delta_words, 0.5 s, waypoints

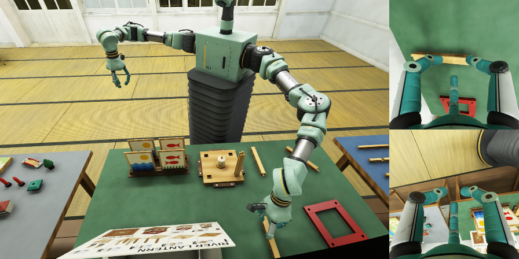R -417 491 930, 0 100 0, 79 0 -61, 31, tips 0 -24 147, 20 12 146, -20 11 146. L 273 703 248, 1 98 -17, -55 15 82, 51, tips 0 34 146, 29 -17 146, -28 -16 146. Base. Camera 763, 0 67 74, 100 0 0

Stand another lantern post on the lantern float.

R right 0 open 1t500500500i501501501m500501501 L left 1 down 40 near 3 close 16t500492500i493504500m508504500 B500500500
